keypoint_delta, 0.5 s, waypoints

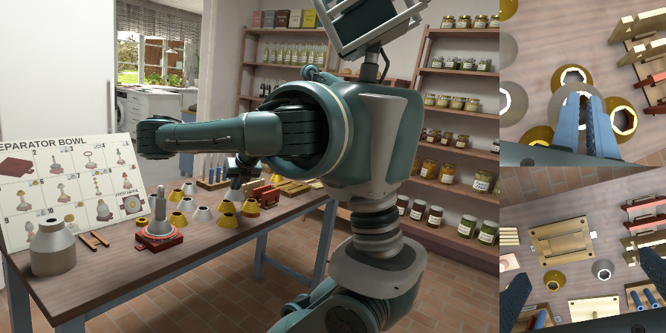R 218 186 1224, 0 100 0, -66 0 -75, 110. L -9 363 1009, -19 82 54, 94 0 33, 9. Base. Camera 470, 3 28 96, 99 -10 0

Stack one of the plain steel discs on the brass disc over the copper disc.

R500500500 L553511519506501502497501499 B499500500
